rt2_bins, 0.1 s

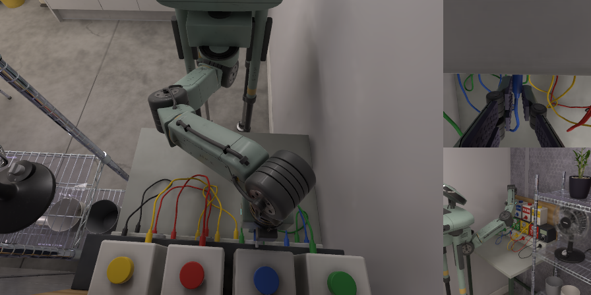R 786 119 262, 8 0 -100, 1 -100 0, 12. Base. Camera 864 55 802, -45 -4 -89, -6 100 -2

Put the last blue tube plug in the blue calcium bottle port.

0 131 128 128 128 128 128 255 128 128 128
